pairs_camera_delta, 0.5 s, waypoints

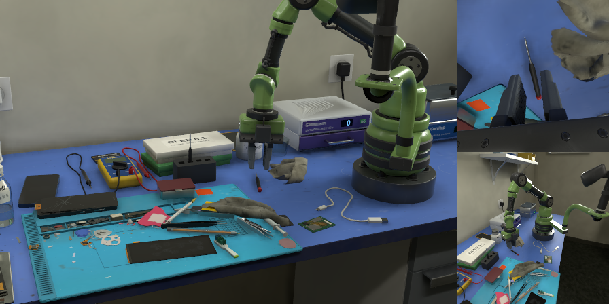R 68 22 1346, -5 96 28, 100 4 6, 22. Camera 529, 2 -94 -34

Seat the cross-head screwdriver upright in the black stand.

position x=-3 y=+29 z=+10 rotation rx=-0.4 ry=+0.8 rz=-2.0 grip=-3
